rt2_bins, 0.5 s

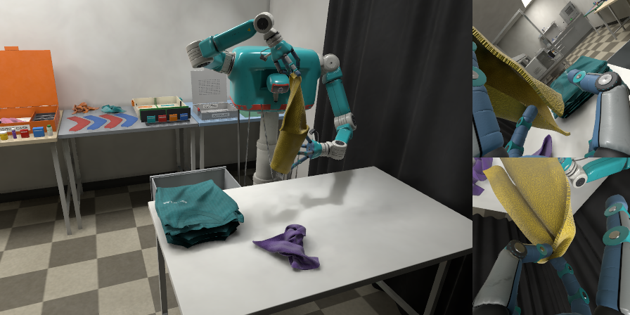R 488 -48 1408, 14 56 -82, 3 82 57, 1, tips 0 -8 120, 80 0 120, 0 7 119, -83 0 119. L 417 3 1072, 4 -100 7, -100 -4 0, 55, tips 0 34 123, 96 0 108, 0 -34 123, -92 0 113. Base. Camera 1773 -472 1615, -91 15 -39, 15 99 3

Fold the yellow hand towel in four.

0 128 128 128 128 128 128 255 128 128 128 128 128 128 128 128 128 128 128 128 128 125 128 128 128 128 172 128 122 127 127 128 129 128 136 127 128 128 128 128 128 128
